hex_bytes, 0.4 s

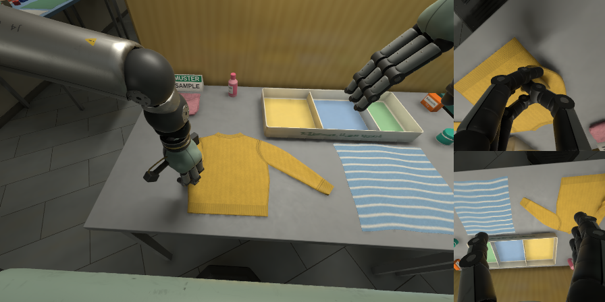R 288 186 260, 0 100 0, -100 0 5, 126, tips 0 -75 145, 23 74 147, 0 74 147, -23 74 147. L -106 456 267, 0 100 1, -75 0 66, 0, tips 0 -2 140, 23 10 141, 0 -14 151, -23 12 141. Base. Head 3 52. Camera 560, 0 79 61, 100 0 0

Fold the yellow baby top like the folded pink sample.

8007FC80180080080000080080080080080080080080080080080080076D6C889C7FF808A09FF7800800800800800800800800800800800800800800800800800
